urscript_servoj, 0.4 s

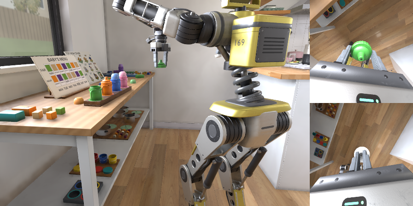R joints 91 60 -68 122 85 -96 51, 428 -220 1061, 37 7 -93, 17 -98 0, 10. L joints 122 42 -119 108 110 -77 78, 420 179 991, 0 0 -100, 34 -94 0, 59. Torso joints 390. Base. Camera -603 593 1061, 91 -33 -26, -35 -94 0
servoj([1.5898, 1.0387, -1.1790, 2.1238, 1.4902, -1.6707, 0.8844]) # right
rq_move(232) # right
servoj([2.1245, 0.7331, -2.0825, 1.8869, 1.9231, -1.3412, 1.3583]) # left
rq_move(119) # left
set_torso([0.390])
set_base([0.000, 0.000, 0.0000])

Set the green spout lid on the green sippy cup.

servoj([1.5896, 1.0366, -1.1778, 2.1224, 1.4931, -1.6700, 0.8768]) # right
rq_move(255) # right
servoj([2.1251, 0.7353, -2.0829, 1.8885, 1.9230, -1.3421, 1.3576]) # left
rq_move(136) # left
set_base([0.030, 0.002, 0.1794])
